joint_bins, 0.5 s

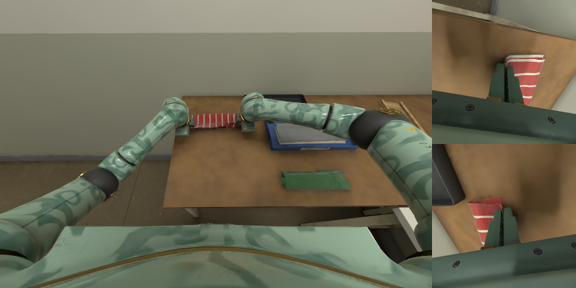R joints 75 27 -93 86 68 -79 2, 576 -127 23, 42 -2 -91, -91 -2 -42, 3. L joints 40 17 -44 92 51 -105 -15, 554 132 21, 42 1 -91, 91 0 42, 2. Torso joints 325. Base. Head 0 58. Camera 140 0 546, 53 0 -85, 0 -100 0

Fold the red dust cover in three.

131 128 124 129 129 130 130 7 128 128 128 129 129 127 128 6 128 128 128 128 128 128
